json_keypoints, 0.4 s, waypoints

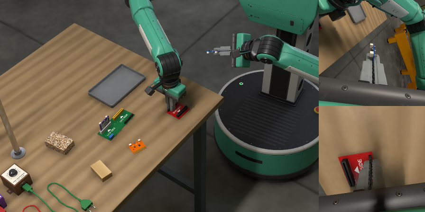R 668 -180 17, 0 0 -100, -15 -99 0, 4. L 538 -57 229, -8 -90 -44, -63 -29 72, 1. Camera 1812 534 1427, -58 -39 -72, -50 86 -6
{"right": {"points": [668.1, -179.8, 136.6, 669.7, -168.0, 16.6, 666.0, -191.6, 16.6]}, "left": {"points": [548.0, 50.2, 281.0, 531.5, -60.4, 236.3, 545.0, -54.2, 221.0]}}

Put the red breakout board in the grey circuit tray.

{"right": {"points": [666.9, -194.0, 201.7, 661.3, -168.4, 84.2, 653.2, -186.6, 82.3]}, "left": {"points": [548.0, 50.0, 281.1, 531.9, -60.4, 235.9, 544.6, -54.6, 221.6]}}
